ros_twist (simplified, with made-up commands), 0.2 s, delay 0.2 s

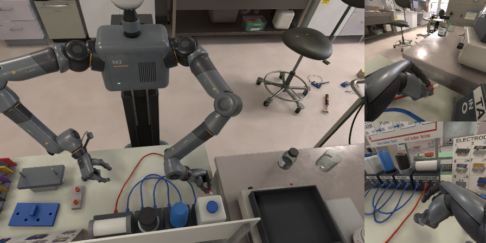R 411 -169 953, 6 67 -74, 100 -10 -1, 19, tips 26 20 124, 26 72 125, 6 40 65, -13 38 59. L 503 277 886, 52 37 -77, 68 -73 11, 0, tips 21 -33 125, 24 -57 125, 6 -40 65, -13 -38 59. Base. Camera 918 36 1937, -61 14 -78, 15 99 6

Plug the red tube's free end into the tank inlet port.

right_twist: {linear: {x: 0.000, y: 0.000, z: 0.000}, angular: {x: 0.00, y: 0.00, z: 0.00}}
right_gripper: {position: 0.020}
right_thumb: {thumb_x: 0.000, thumb_y: 0.000, thumb_z: 0.000}
right_index: {index_x: 0.000, index_y: 0.000, index_z: 0.000}
right_middle: {middle_x: 0.000, middle_y: 0.000, middle_z: 0.000}
right_ring: {ring_x: 0.000, ring_y: 0.000, ring_z: 0.000}
left_twist: {linear: {x: -0.015, y: -0.005, z: -0.046}, angular: {x: 0.18, y: 0.13, z: 0.43}}
left_gripper: {position: 0.000}
left_thumb: {thumb_x: 0.000, thumb_y: 0.000, thumb_z: 0.000}
left_index: {index_x: 0.000, index_y: 0.000, index_z: 0.000}
left_middle: {middle_x: 0.000, middle_y: 0.000, middle_z: 0.000}
left_ring: {ring_x: 0.000, ring_y: 0.000, ring_z: 0.000}
cmd_vel: {linear: {x: 0.000, y: 0.000}, angular: {z: 0.00}}
